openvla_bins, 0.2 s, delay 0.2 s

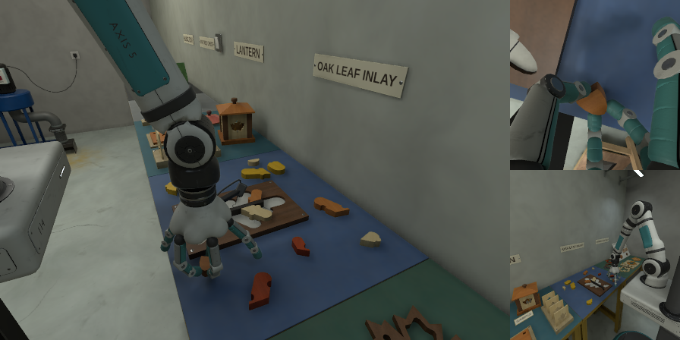R -91 176 518, 1 88 48, -11 48 -87, 27, tips 0 -21 146, 93 -30 144, 13 17 146, -13 17 146, -95 -31 143. Base. Camera 439, -1 -88 -48

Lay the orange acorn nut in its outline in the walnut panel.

124 115 137 128 126 126 20 128 128 128 128 128 128 128 128 128 128 128 128 130 129 129 128 128 128
